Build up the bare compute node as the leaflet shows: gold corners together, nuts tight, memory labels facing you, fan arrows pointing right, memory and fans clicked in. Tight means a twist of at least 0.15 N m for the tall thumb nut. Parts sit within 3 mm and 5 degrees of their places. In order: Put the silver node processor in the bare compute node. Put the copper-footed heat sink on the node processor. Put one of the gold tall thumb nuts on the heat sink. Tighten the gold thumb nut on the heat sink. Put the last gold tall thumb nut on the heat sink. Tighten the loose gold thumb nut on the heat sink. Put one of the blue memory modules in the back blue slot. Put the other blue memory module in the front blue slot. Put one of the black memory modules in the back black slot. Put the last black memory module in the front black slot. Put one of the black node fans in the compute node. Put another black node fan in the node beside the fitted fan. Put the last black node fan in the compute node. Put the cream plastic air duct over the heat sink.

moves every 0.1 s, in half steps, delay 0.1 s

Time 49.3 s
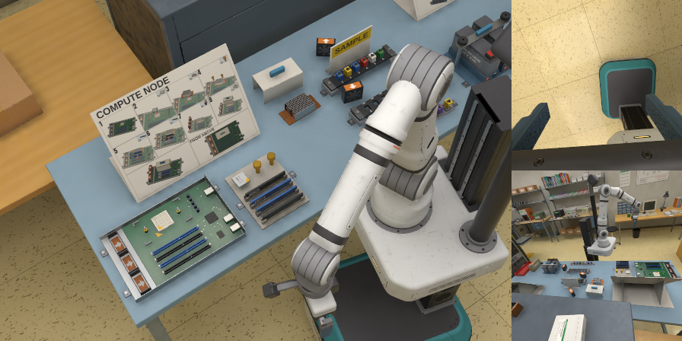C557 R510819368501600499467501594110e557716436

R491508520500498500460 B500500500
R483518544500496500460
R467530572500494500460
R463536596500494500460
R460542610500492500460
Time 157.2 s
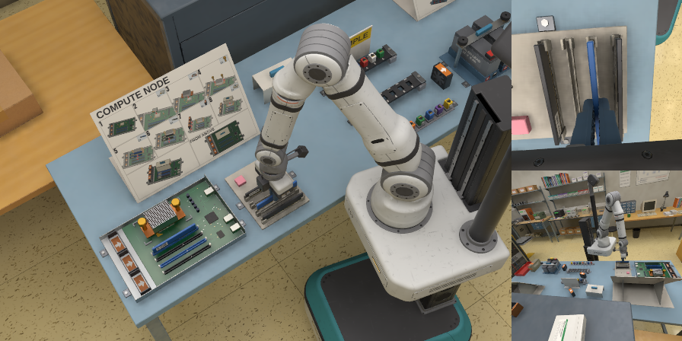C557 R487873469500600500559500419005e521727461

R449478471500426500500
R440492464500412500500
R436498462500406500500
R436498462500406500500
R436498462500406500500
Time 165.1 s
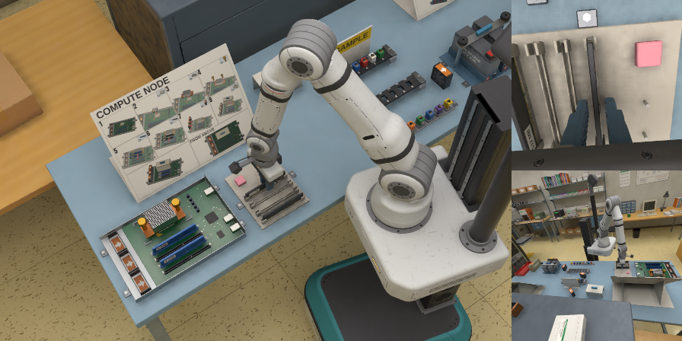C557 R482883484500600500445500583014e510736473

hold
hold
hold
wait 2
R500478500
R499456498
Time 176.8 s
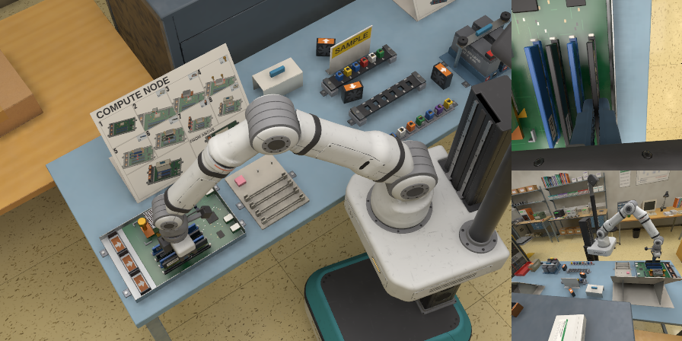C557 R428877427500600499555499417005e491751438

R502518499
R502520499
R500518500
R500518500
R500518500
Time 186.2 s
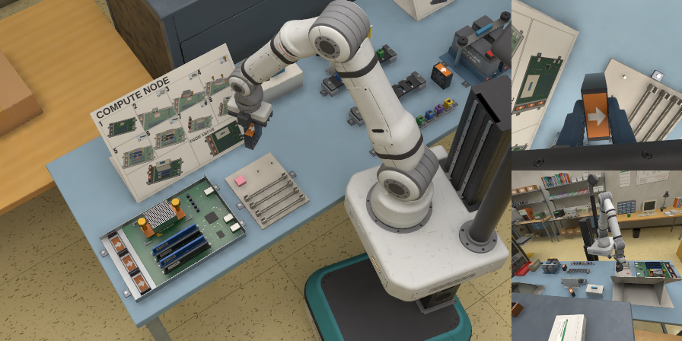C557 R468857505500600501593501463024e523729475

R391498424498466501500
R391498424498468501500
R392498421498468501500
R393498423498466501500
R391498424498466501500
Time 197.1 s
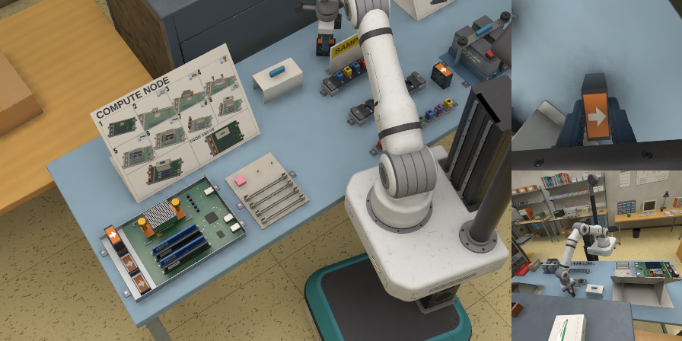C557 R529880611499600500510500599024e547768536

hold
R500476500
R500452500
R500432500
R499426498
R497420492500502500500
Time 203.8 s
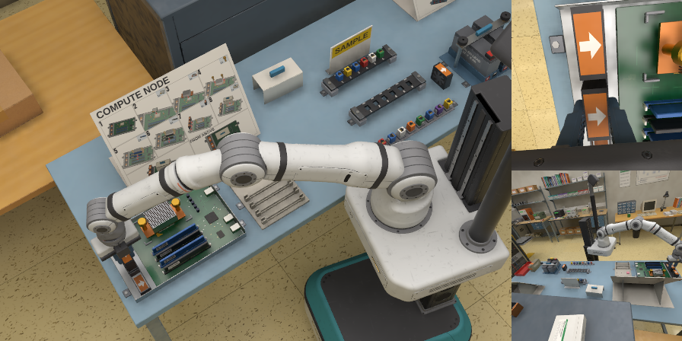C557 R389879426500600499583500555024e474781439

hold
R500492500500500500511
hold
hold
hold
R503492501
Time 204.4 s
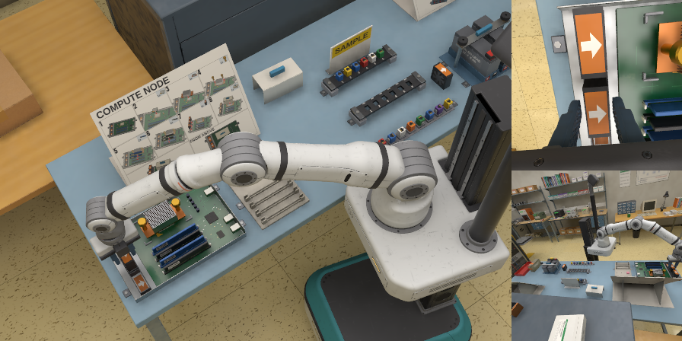C557 R389877426500600499583501555035e474781439

R503470501
R513450509500500500507
R532446520
R558456539
R587472556502500499500
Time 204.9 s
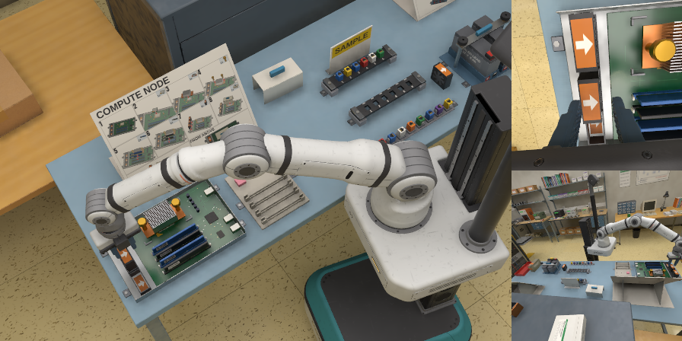C557 R394868429500600499583501555040e479768441

R605486569
R609494573501500497500
R609498573
R608500571
R608500571
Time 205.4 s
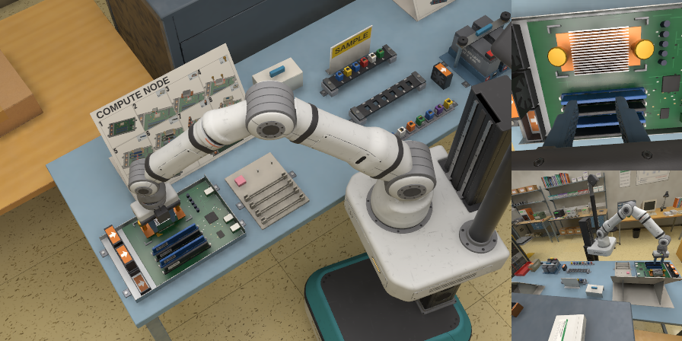C557 R418865446500600500583500555042e492749449

R610500570501500497500
R608500571502500496500
R608500571
R608500571
R609498573
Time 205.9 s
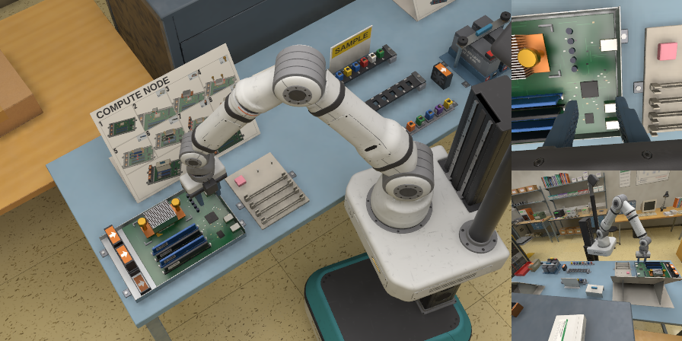C557 R450865467501600501583499555042e510733460

R608498571501500497500
R608500571
R608500571
R607500572
R607498572503500498500
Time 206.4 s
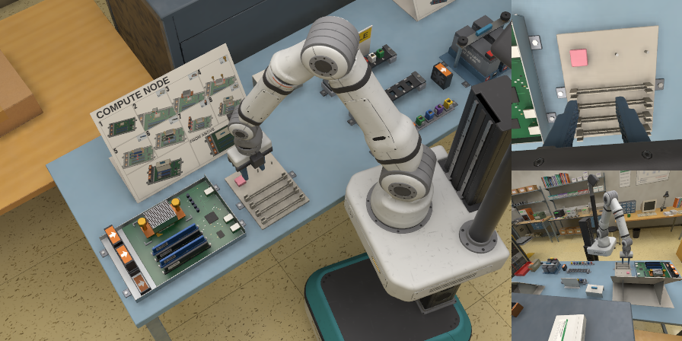C557 R479865486502600501583498555042e525726469

R607500572
R608500571502500496500
R608500574
R608498574
R607498572
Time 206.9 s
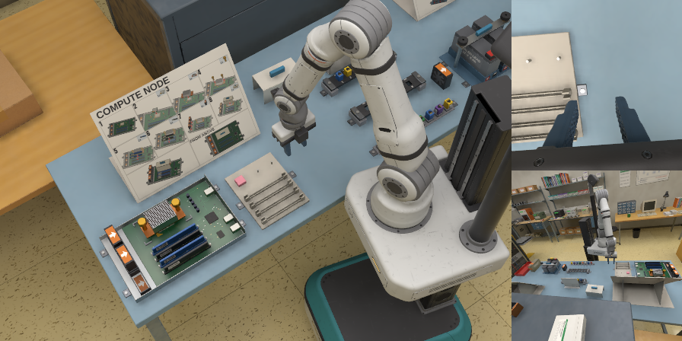C557 R508865505503600502583497555042e539723478

R607498572
R608500574502500496500
R609500576
R609500576
R608498574
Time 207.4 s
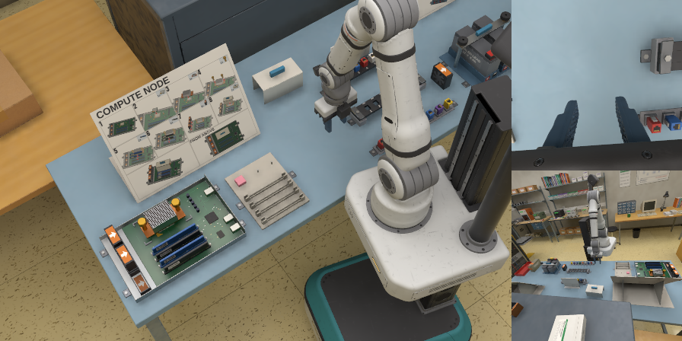C557 R537865524503600503583496555042e553723486

R608498574
R607498577502500496500
R610500578
R609500576
R609498576
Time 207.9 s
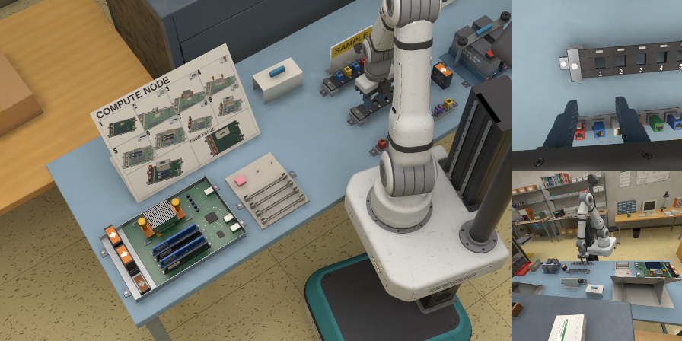C557 R566865544504600503583495555042e567726496

R610498575502500496500
R612500576
R610500578
R610500578
R608500574
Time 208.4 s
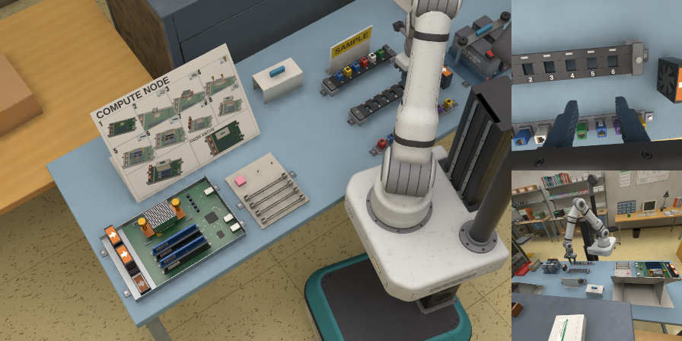C557 R592865561505600504583494555042e579731504

R604500572502500496500
R584508558
R552522538
R523524518
R507512507
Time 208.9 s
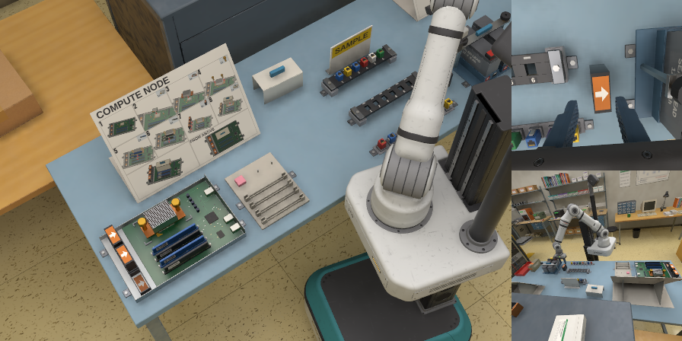C557 R616868577506600505583492555042e591741514

R501502502
hold
hold
R501512502502500496500
R501526502505500492500
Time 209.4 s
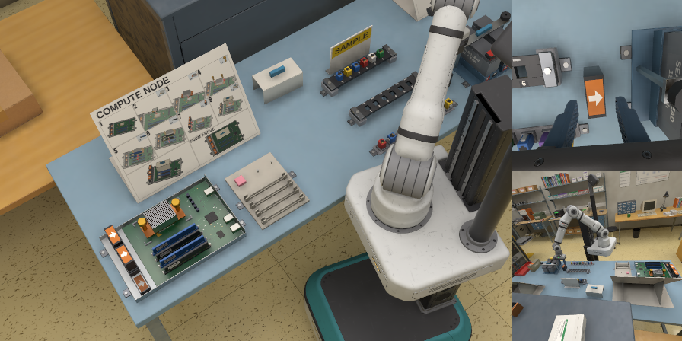C557 R616869577508600506583490555042e591742515

R501536502505500492500
R501540502504500495500
R500538500
R500530500
R500516500
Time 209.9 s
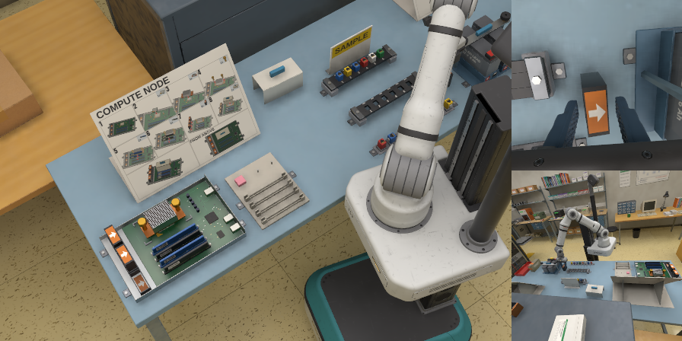C557 R616879578511599508582486555042e592746519

hold
hold
R500500500500500500473
hold
hold
hold
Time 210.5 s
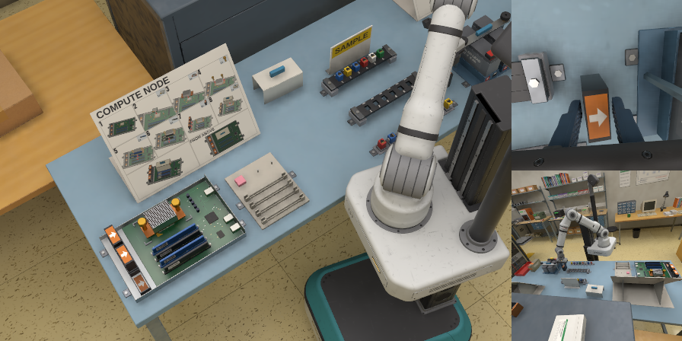C557 R617880578511599508582486555030e592747520

hold
hold
hold
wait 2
R499478498
R499454498
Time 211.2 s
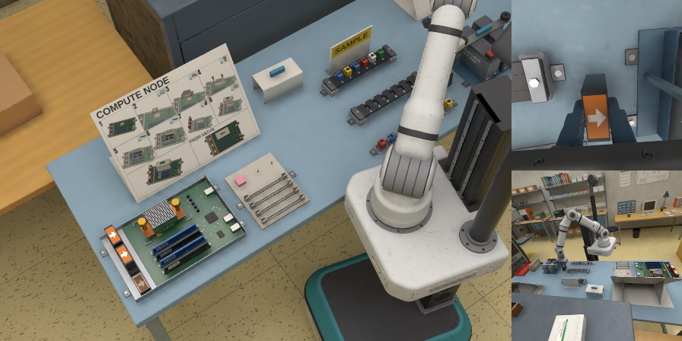C557 R617879578511599508582486555024e592747520

R500434500
R499426498
R489426493
R473434484
R440460464
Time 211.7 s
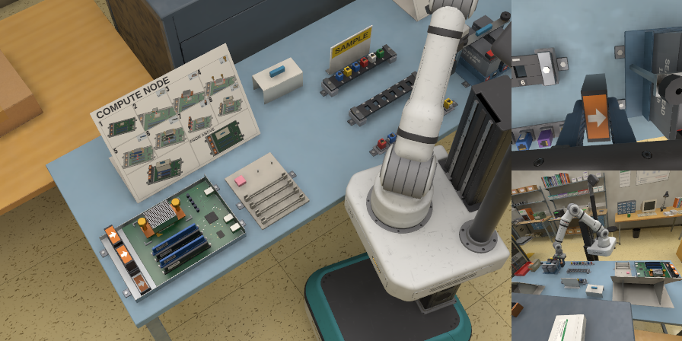C557 R615861576511599509582486555024e587735508

R409484446498500501500
R391496436
R388500434
R387502432498500504500
R387500432
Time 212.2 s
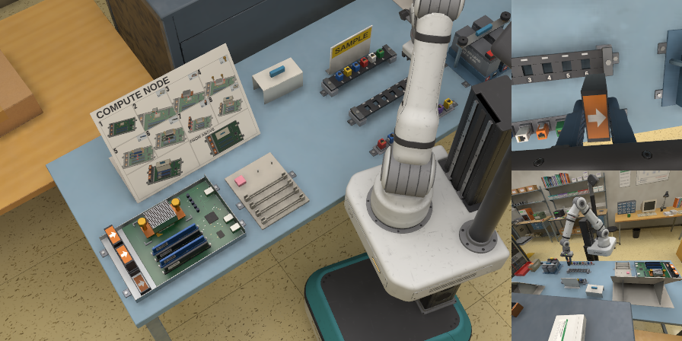C557 R590858561511599508582486555024e573727497

R387500432498500504500
R387500432
R388502434
R388502434498500504500
R385500433
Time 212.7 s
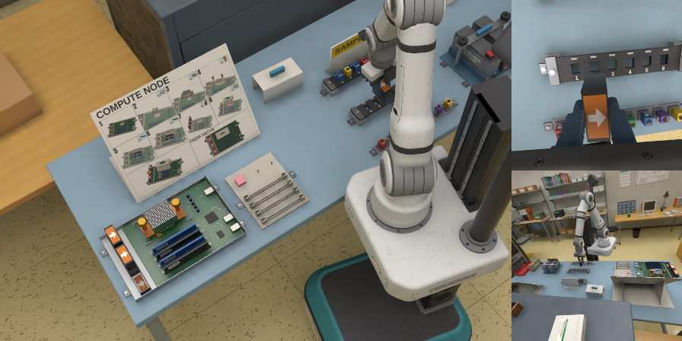C557 R563858545510599507583488555024e563723489

R385500433498500504500
R387502432
R388502431498500504500
R390500425
R391500424498500504500
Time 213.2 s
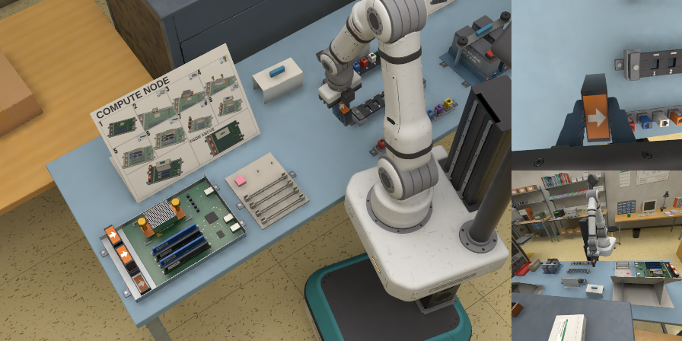C557 R533858527508599506583490555024e551721480

R392500421
R394500420498500504500
R394500418496500505500
R398500415
R399500414
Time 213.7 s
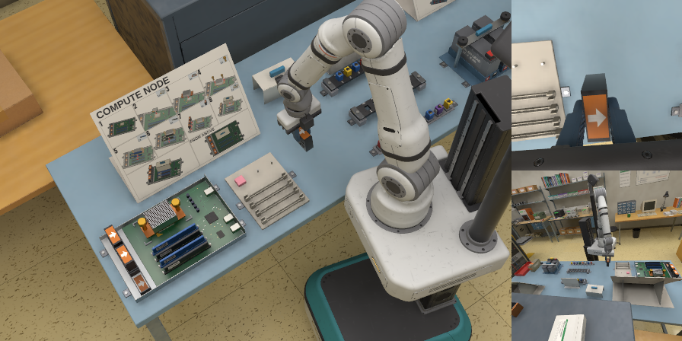C557 R504858505506600505583492555024e540721472

R398498413498500504500
R396498414
R398500413497500502500
R398500413497500502500
R398500413
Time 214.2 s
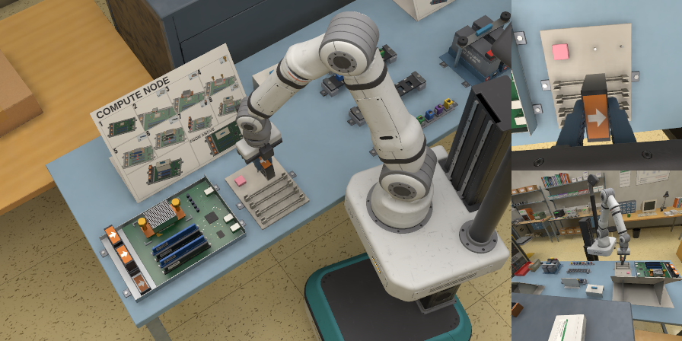C557 R478858482505600503583494555024e528724463

R398498413498500504500
R396500414
R396500414498500504500
R398500413
R398498413497500502500
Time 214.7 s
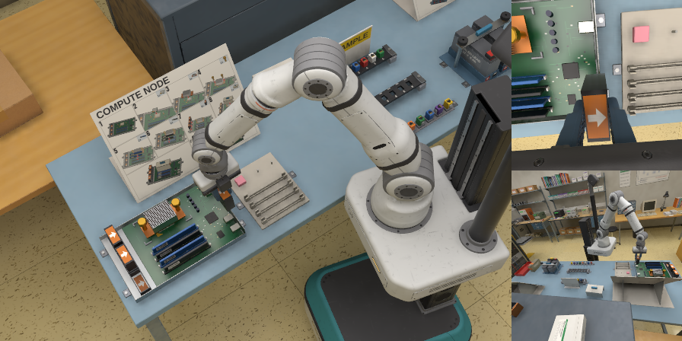C557 R452858459504600502583496556024e513731454

R398498413497500502500
R396500414498500504500
R398500413498502504500
R398500413
R398500413498500504500
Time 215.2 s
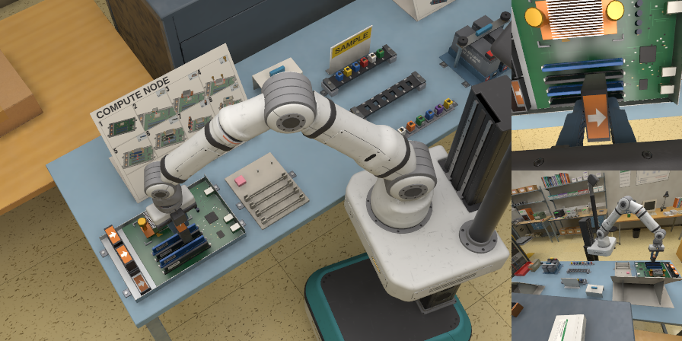C557 R425858435502600501583498555024e498743443

R398500413
R404504418
R431532442
R460560466497500502500
R483564485
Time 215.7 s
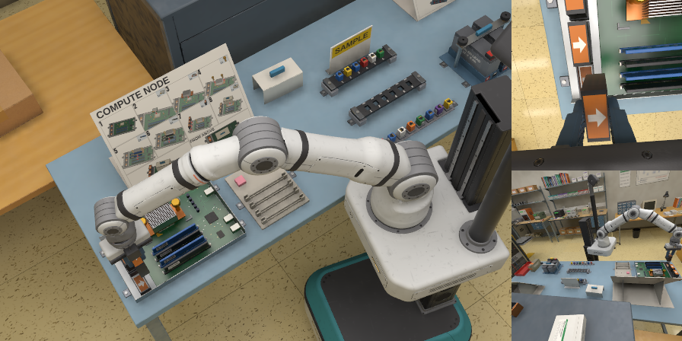C557 R401860414501600500583499555024e483763433

R495550496499500503500
R500528500
hold
hold
hold
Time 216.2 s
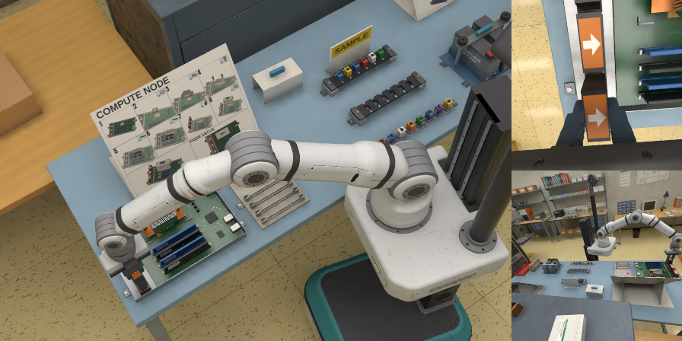C557 R399871412500600499583501555024e480770431

R500508500498500501500
R500520500497502502500
R500526500
R500526500498500501500
R502526499
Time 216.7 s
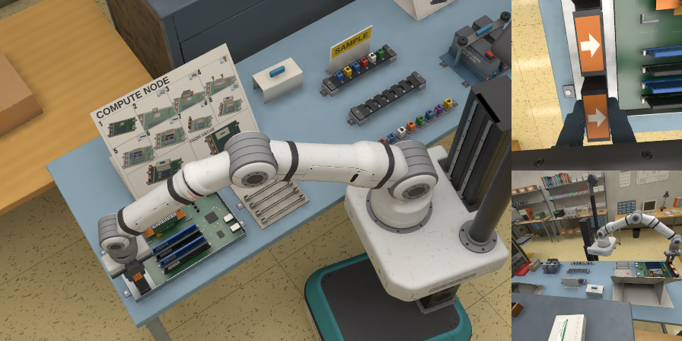C557 R399875412499600497584502555024e479771432

R502526499
R500522500
R500522500
R501522497
R502520499
